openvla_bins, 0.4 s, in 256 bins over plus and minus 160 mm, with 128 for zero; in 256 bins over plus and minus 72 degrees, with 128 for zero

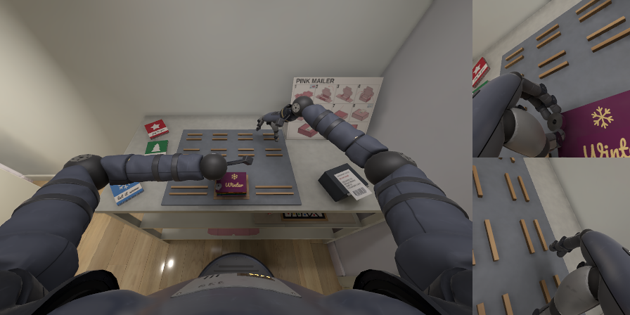R 149 -115 757, -2 61 79, -71 -57 42, 95, tips 16 -9 124, 24 102 126, 7 102 126, -10 40 66, -21 39 59. L -68 62 637, 0 62 79, 23 77 -60, 19, tips 14 -29 124, 24 -64 125, 6 -63 124, -10 -41 64, -21 -40 57. Base. Head 0 52. Camera 616, 0 -61 -79

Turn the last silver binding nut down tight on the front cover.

128 128 128 128 128 128 253 128 128 128 128 128 128 128 128 128 128 128 128 128 128 128 129 128 128 128 167 179 10 128 127 128 128 129 128 128 128 128 128 128 126 128 128 126 128 128 128 128 128
